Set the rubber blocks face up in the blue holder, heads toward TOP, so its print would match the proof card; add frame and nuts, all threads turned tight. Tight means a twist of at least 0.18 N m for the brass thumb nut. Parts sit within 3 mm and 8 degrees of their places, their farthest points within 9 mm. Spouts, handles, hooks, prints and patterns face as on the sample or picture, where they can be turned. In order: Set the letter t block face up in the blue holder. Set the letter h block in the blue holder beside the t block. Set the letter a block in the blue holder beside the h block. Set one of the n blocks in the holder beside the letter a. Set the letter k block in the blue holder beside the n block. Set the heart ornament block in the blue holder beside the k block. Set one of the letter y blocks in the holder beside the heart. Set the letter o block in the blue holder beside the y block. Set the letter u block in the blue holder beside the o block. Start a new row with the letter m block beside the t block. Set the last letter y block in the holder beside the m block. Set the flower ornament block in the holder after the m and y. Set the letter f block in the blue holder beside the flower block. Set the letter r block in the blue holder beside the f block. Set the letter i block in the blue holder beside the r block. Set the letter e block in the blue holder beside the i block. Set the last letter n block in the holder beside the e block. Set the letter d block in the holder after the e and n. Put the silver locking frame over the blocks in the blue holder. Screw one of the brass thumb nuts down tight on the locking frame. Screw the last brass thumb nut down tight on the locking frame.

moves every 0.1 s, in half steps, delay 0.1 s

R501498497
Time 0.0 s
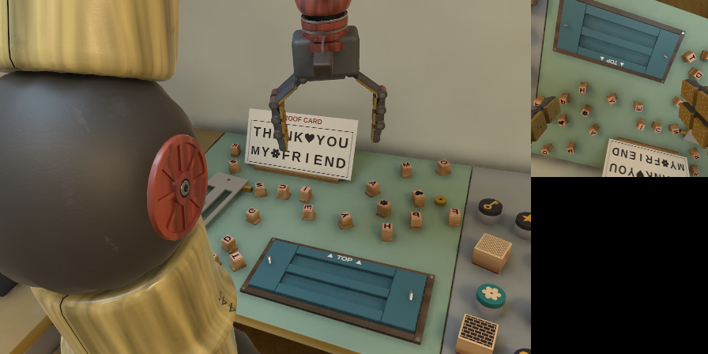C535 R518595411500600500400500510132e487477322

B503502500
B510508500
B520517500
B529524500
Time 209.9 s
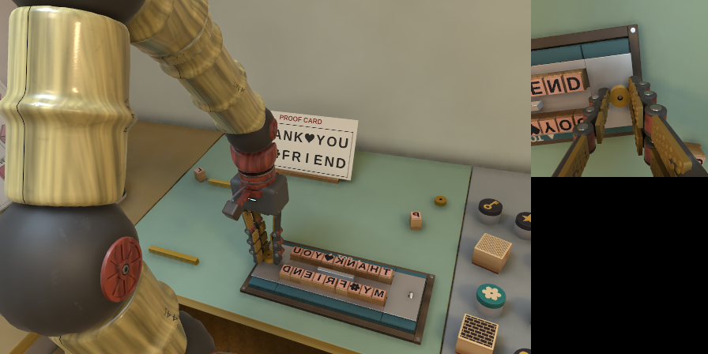C535 R487656413500600500419500559023e467510345

R501498497499628498500
R501498497499628498500
R501498497500626500500
R501498497500626500500
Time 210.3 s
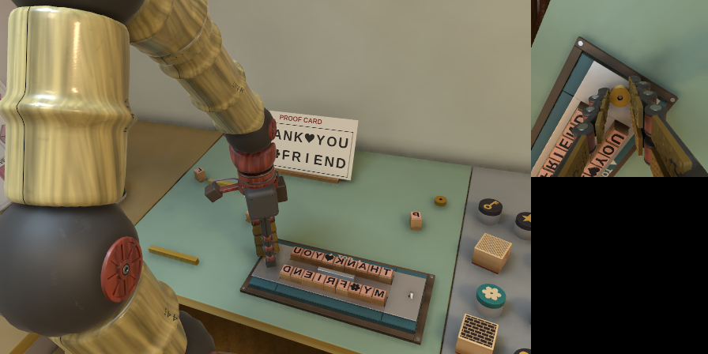C535 R487656413500600500494500600023e467510344

R501498497500628500500
R499498498500628500500
R499498498500628500500
R499498498500628500500
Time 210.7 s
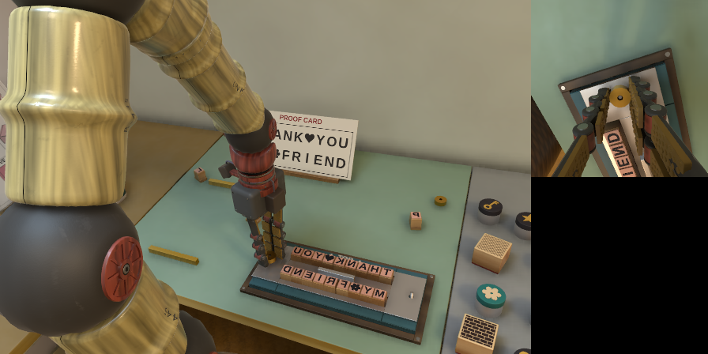C535 R487656413500600500573500569023e467510344

R499498498500620500500
R499498498500578500500
R501498497500532500500
R502498499500506500500
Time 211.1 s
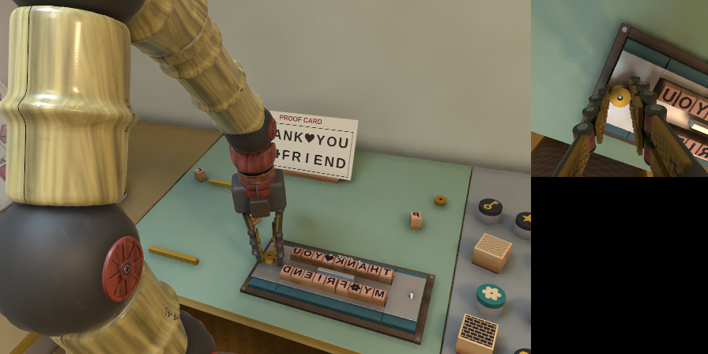C535 R487656413500600500600500499023e467510344

hold
hold
R499498498500500500510
R499498498500500500507
hold
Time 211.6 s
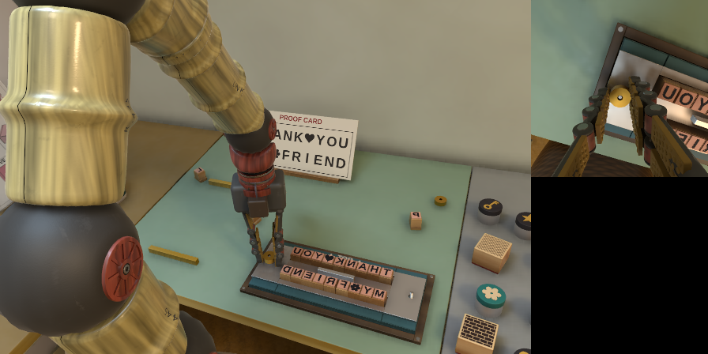C535 R487656413500600500600500497023e467510345

hold
hold
hold
R502488499
R502470499
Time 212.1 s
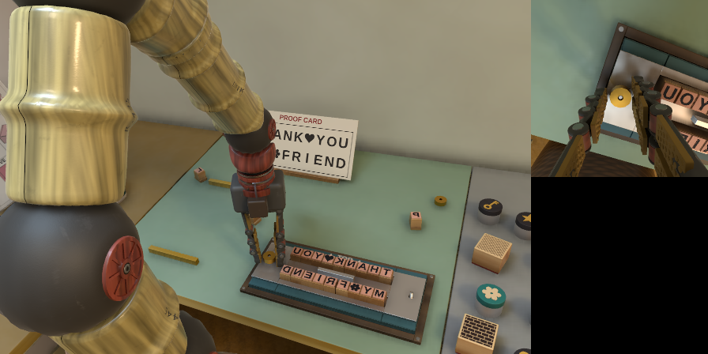C535 R487656413500600500600500497030e467510345

R502466499500474500500
R501478497500426500500
R500494496500388500500
R501498497500372500500
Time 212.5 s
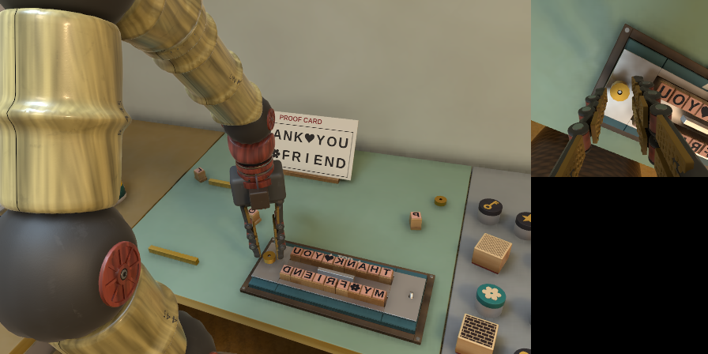C535 R487651413500600500598500517030e466509341

R501498497500370500500
R501496497500370500500
R503496497500372500500
R503498497500372500500
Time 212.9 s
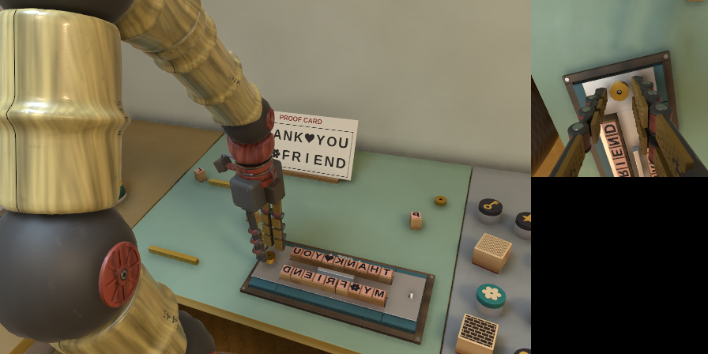C535 R487651413500600500549500587030e466509341

R501498497498372501500
R502498499498370501500
R502498499500370500500
R502498499501372502500
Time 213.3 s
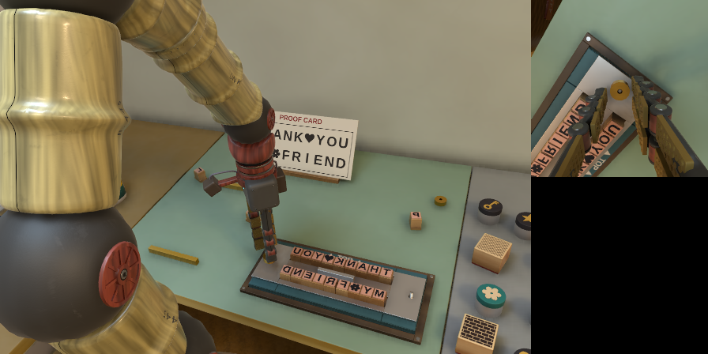C535 R487651413500600500463500593030e466509341

R501496497501372502500
R502496499500370500500
R502498499500370500500
R500498500500372500500
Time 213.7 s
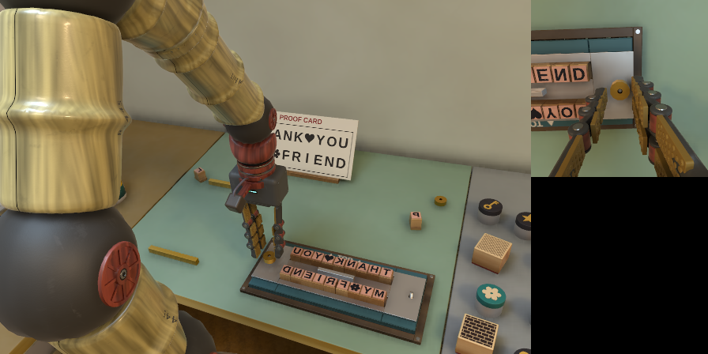C535 R488651413500600500405500530030e466509341

R500498500500372500500
R502496499502370499500
R501496497500370500500
R499496498500372500500
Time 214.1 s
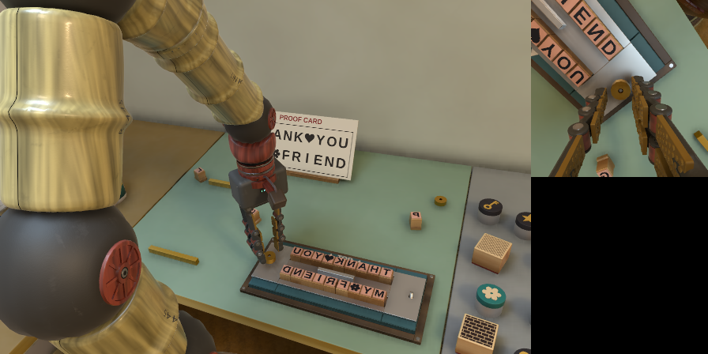C535 R488651414500600500417500445030e466509342

R499498498500372500500
R500498500500372500500
R499498498500370500500
R499498498500370500500
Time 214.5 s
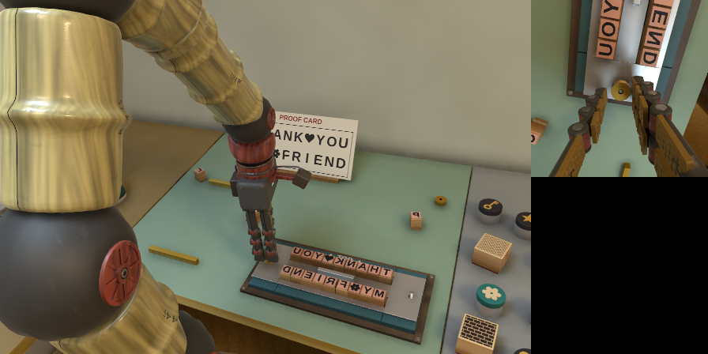C535 R487651413500600500490500401030e466509342

R499498498501370502500
R501496497501372502500
R501506497500398500500
R501524497500444500500
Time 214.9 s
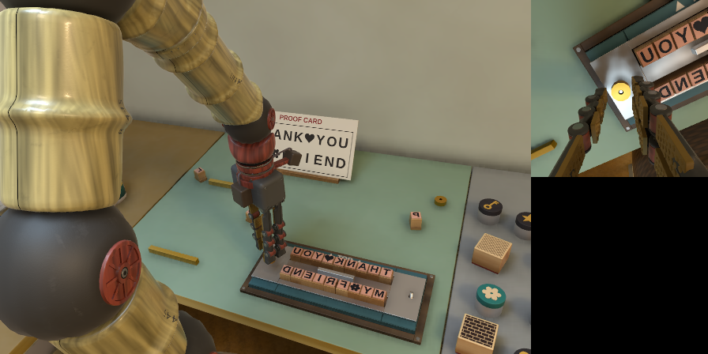C535 R487651414500600500571500430030e466509342

R498530496
hold
R501502497
hold
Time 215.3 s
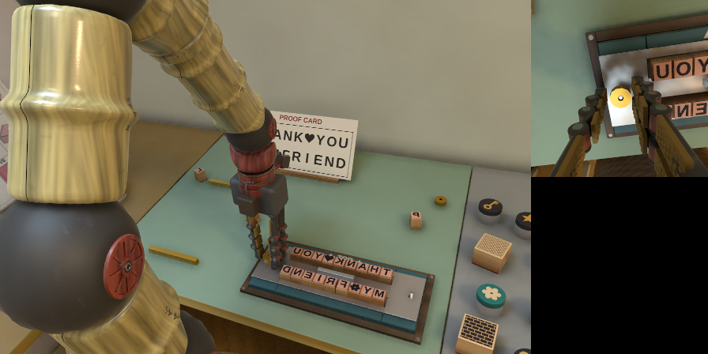C535 R487656414500600500586500449030e467510345

hold
R500496500500502500485
hold
hold
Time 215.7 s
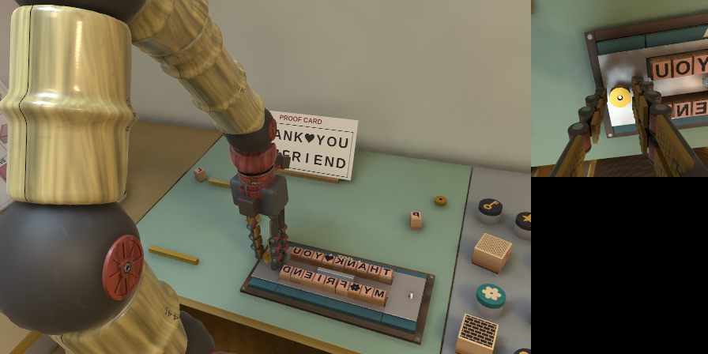C535 R487656413500600500586500449030e467510345

R501496497500502500500
R501496497502508499500
R502498499502522499500
R502498499500560500500
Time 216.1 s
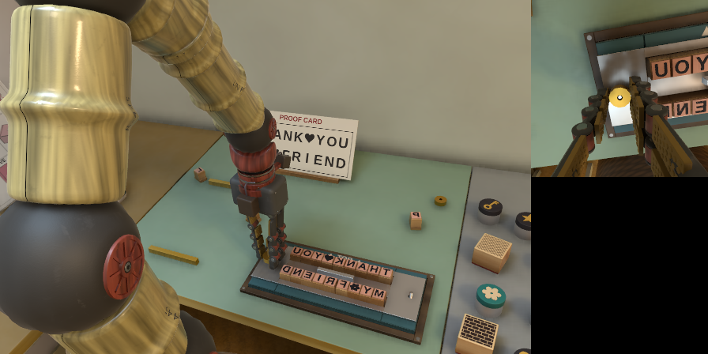C535 R487656413500600500584500447024e467510345

R502498499500600500500
R502498499500622500500
R502498499500628500500
R502498499500628500500
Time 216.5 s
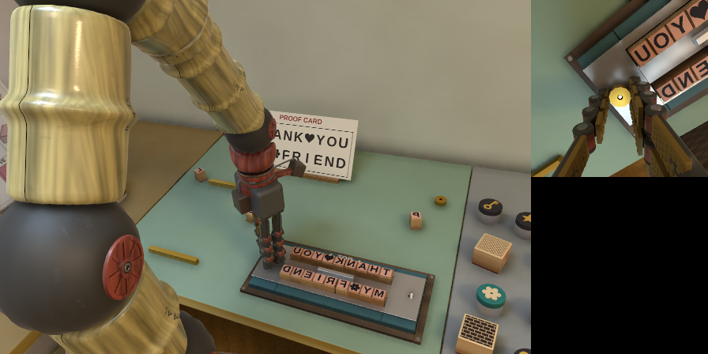C535 R487656414500600500541500409023e467510345

R502498499500628500500
R502498499500626500500
R502498499500628500500
R501498497500628500500
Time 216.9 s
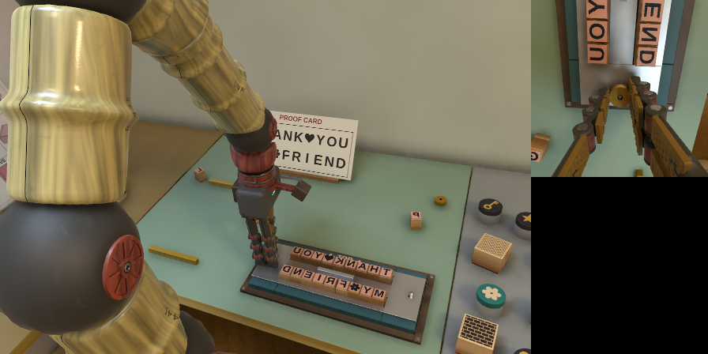C535 R487656414500600500456500410023e467510345

R501498497500628500500
R501498497500626500500
R501498497500626500500
R501498497500628500500
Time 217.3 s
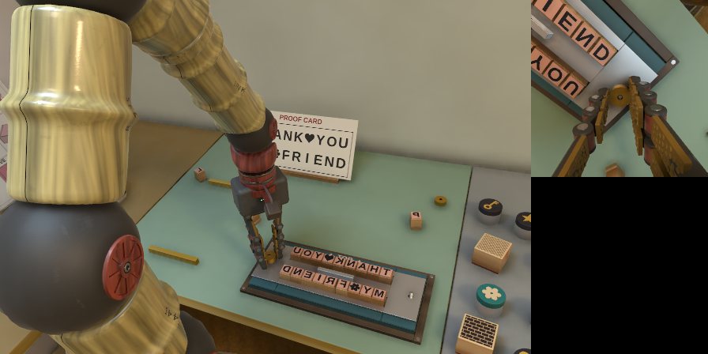C535 R487656413500600500403500476023e467510345

R501498497500628500500
R501498497500628500500
R501498497500628500500
R501498497499628498500
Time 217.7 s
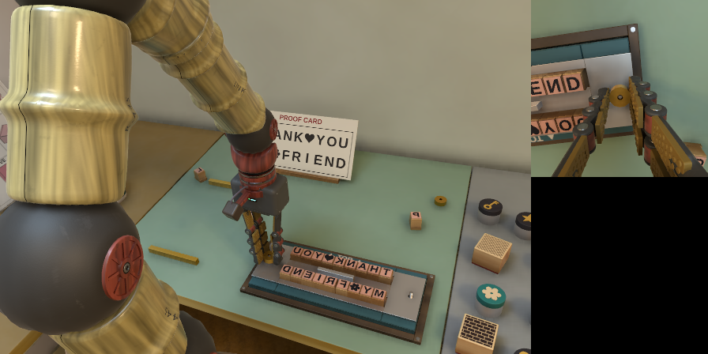C535 R487656413500600500419500559023e467510345

R501498497499626498500
R501498497500626500500
R501498497500628500500
R499498498500628500500
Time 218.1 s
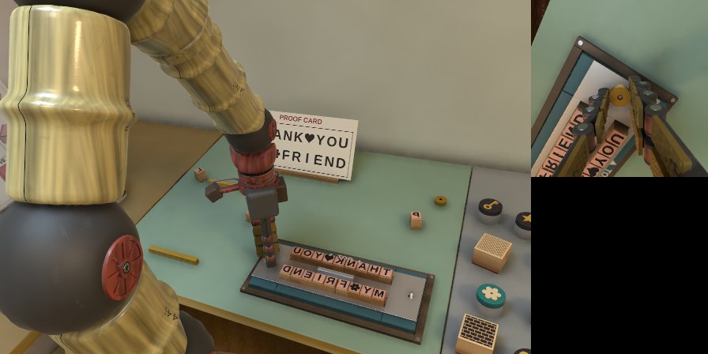C535 R487656413500600500494500600023e467510345

R499498498500628500500
R499498498500628500500
R500498500500628500500
R500498500500626500500
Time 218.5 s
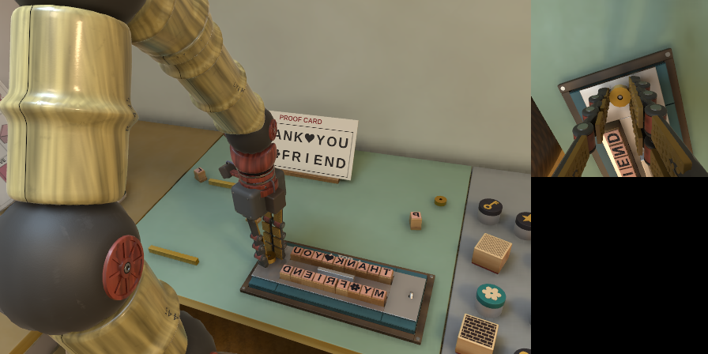C535 R487656413500600500573500568023e467510345

R500498500500620500500
R501498497500580500500
hold
R501498497500508500500
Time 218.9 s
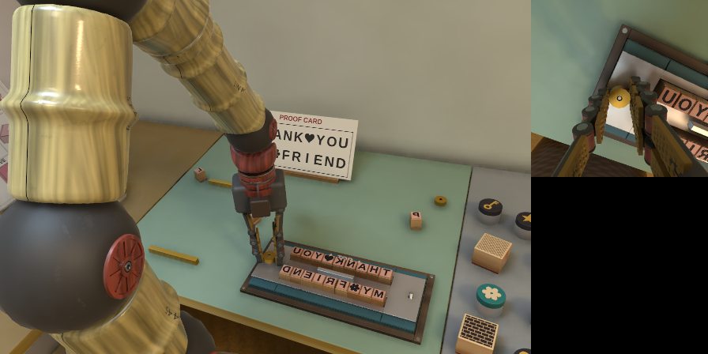C535 R487656414500600500600500500023e467510345

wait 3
R501498497500500500510
R501498497500500500507
hold
hold
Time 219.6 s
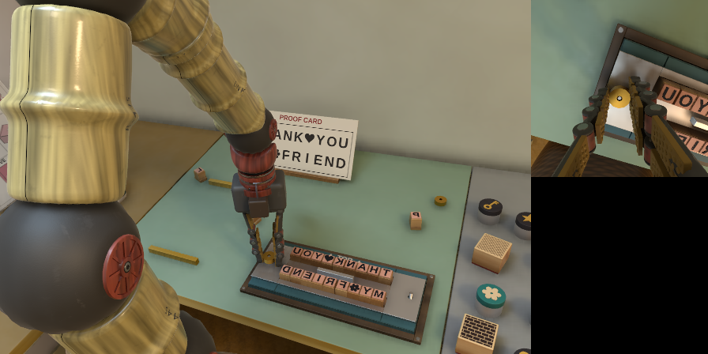C535 R487656413500600500600500497023e467510345

hold
hold
hold
hold
R499486498
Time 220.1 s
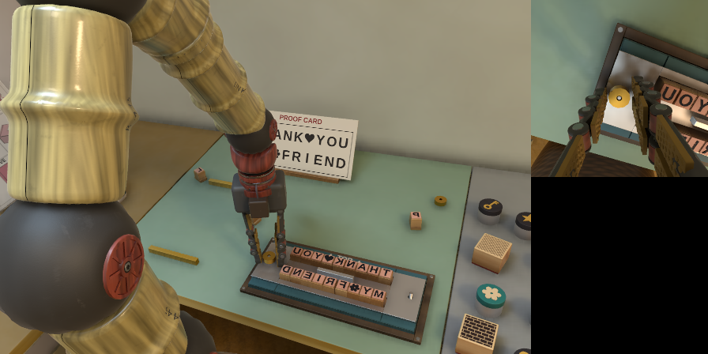C535 R487656413500600500600500497030e467510345

R499468498
R501464497500474500500
R501476497500426500500
R501492497500388500500
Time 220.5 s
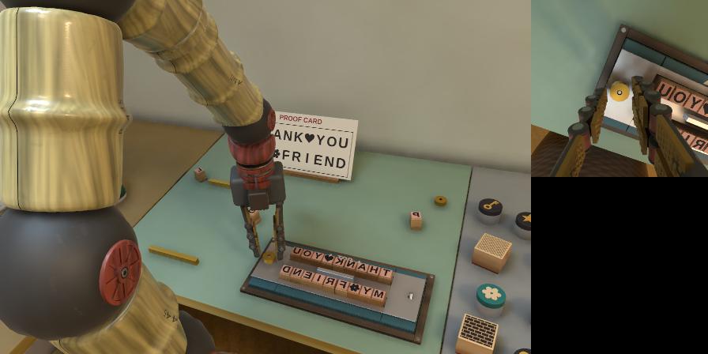C535 R487651413500600500600500508030e466509342

R502498499500374500500
R501498497500372500500
R501498497500370500500
R501498497500370500500
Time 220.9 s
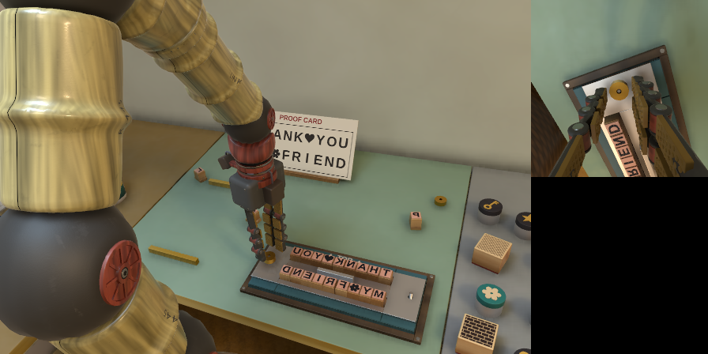C535 R487651413500600500559500581030e466509341

R501498497500372500500
R501498497500372500500
R504496498500370500500
R504496498500370500500
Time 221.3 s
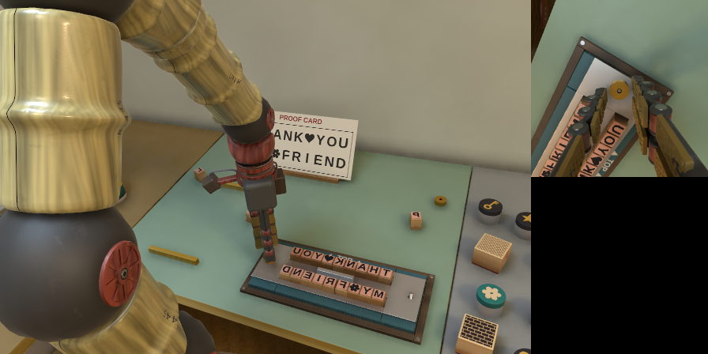C535 R487651413500600500474500597030e466509341

R502498499500372500500e500506500
R501498497498372501500
R501498497498370501500
R502496499500370500500
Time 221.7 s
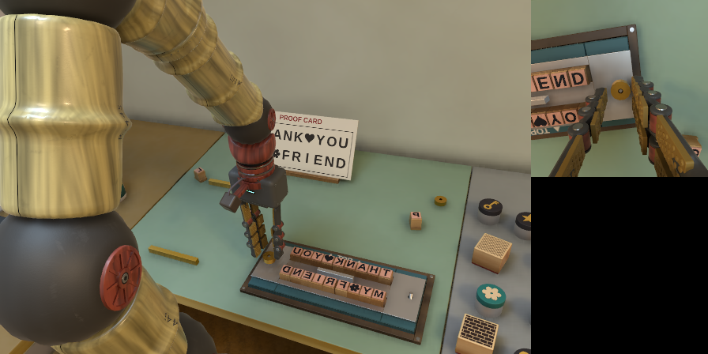C535 R488651413500600500409500541030e466510341

R500498500500372500500
R500498500500372500500
R500496500500370500500
R500498500501370502500
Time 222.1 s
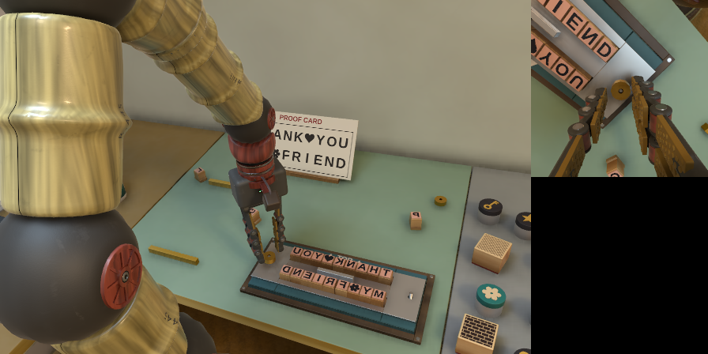C535 R488651413500600500411500455030e466510341

R500496500500372500500
R501498497500372500500
R499496498500370500500
R499498498500370500500
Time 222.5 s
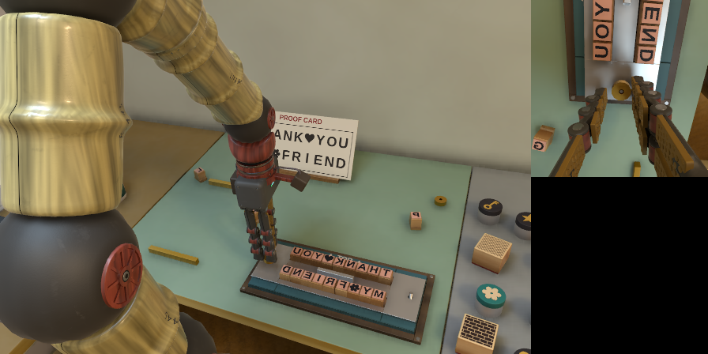C535 R487651414500600500479500402030e466510341

R499498498500372500500
R501498497500372500500
R501496497501370502500
R501506497501396502500
